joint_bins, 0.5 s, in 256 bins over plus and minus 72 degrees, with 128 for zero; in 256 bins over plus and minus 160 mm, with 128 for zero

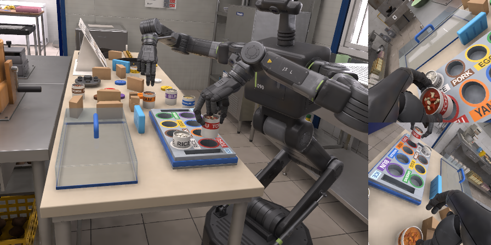R joints 95 78 -68 108 111 -73 -26, 454 -314 123, 1 1 -100, 55 84 1, 60, tips 15 9 125, 24 84 126, 7 84 126, -10 40 66, -21 40 59. L joints 100 45 -74 119 68 -82 54, 493 114 113, 0 0 -100, -94 34 0, 44, tips 16 -15 124, 24 -75 125, 7 -74 125, -10 -43 56, -22 -42 51. Torso joints 176. Base. Camera 1100 784 457, -56 -74 -37, -81 58 8

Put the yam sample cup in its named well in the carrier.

127 131 129 125 132 125 119 159 128 128 128 128 128 128 128 128 128 128 128 128 128 128 128 128 128 128 128 128 128 128 79 128 128 128 128 128 128 128 128 128 128 128 128 128 128 128 128 128 128 128
